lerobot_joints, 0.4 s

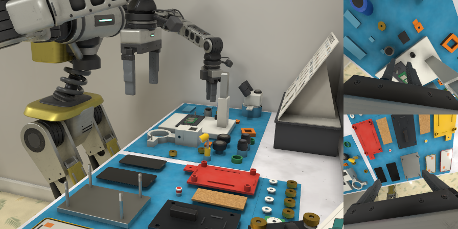R joints 94 68 -77 114 -81 105 -133, 380 -300 1037, 0 0 -100, 0 -100 0, 110. L joints 76 77 -95 112 80 -75 75, 368 361 845, 0 0 -100, 62 -78 0, 30. Torso joints 402. Base. Camera 723 -1022 1211, -34 89 -30, 93 36 1
{"right_j1.pos": 94.1, "right_j2.pos": 68.2, "right_j3.pos": -76.9, "right_j4.pos": 114.4, "right_j5.pos": -81.4, "right_j6.pos": 104.7, "right_j7.pos": -132.5, "right_grip.pos": 100, "left_j1.pos": 76.3, "left_j2.pos": 77.1, "left_j3.pos": -94.7, "left_j4.pos": 111.7, "left_j5.pos": 80.1, "left_j6.pos": -74.6, "left_j7.pos": 74.7, "left_grip.pos": 27, "t1.pos": 402.1, "forward.pos": 0.0, "left.pos": 0.0, "turn_left.pos": 0.0}

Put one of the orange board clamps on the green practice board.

{"right_j1.pos": 94.0, "right_j2.pos": 68.2, "right_j3.pos": -76.9, "right_j4.pos": 114.5, "right_j5.pos": -81.5, "right_j6.pos": 104.6, "right_j7.pos": -132.4, "right_grip.pos": 100, "left_j1.pos": 80.0, "left_j2.pos": 66.8, "left_j3.pos": -93.9, "left_j4.pos": 91.0, "left_j5.pos": 85.7, "left_j6.pos": -77.2, "left_j7.pos": 100.2, "left_grip.pos": 27, "t1.pos": 403.2, "forward.pos": -0.1, "left.pos": 0.0, "turn_left.pos": 0.0}
